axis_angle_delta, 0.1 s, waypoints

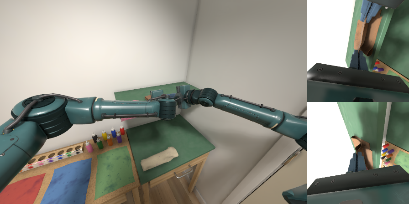R 602 -213 1200, 82 46 -34, -35 -6 -94, 3. L 571 -116 1203, 93 0 -36, -36 -6 -93, 3. Base. Head -12 30. Camera 118 -19 1461, 85 -18 -50, -21 -98 0

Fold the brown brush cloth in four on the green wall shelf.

right position: -0.6 -0.2 -1.0; rotation: 0.09 -0.98 0.19 1.6; gripper: 0.0
left position: -0.6 -0.2 -0.9; rotation: 0.49 -0.81 0.32 1.5; gripper: 0.0
base: 0.0 0.0 0.0
head: 0.0 0.1
